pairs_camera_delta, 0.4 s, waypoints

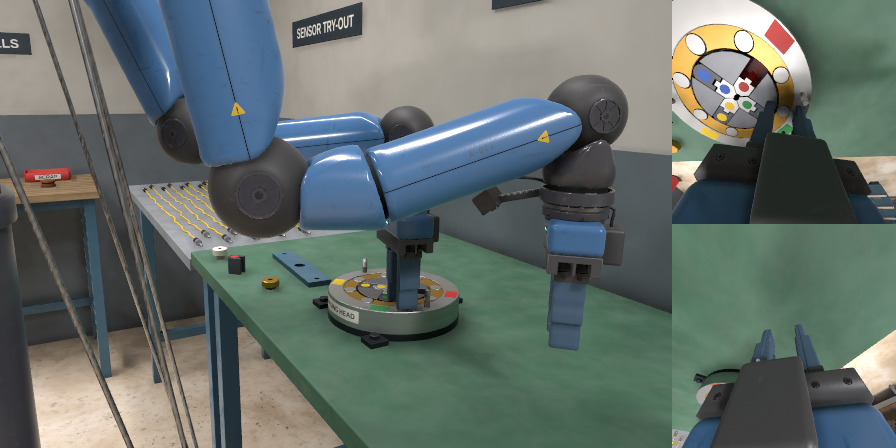R 241 111 588, 0 97 23, -31 21 -93, 31. L 93 100 779, 0 97 22, 23 22 -95, 29. Base. Camera 1188, 0 -97 -23

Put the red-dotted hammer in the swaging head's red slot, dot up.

R: rotation rx=-0.1 ry=+0.0 rz=+0.0 | L: position x=-15 y=-15 z=+11 rotation rx=+0.0 ry=-7.4 rz=-1.7 | base forward=+0 left=+0 turn_left=+0.0
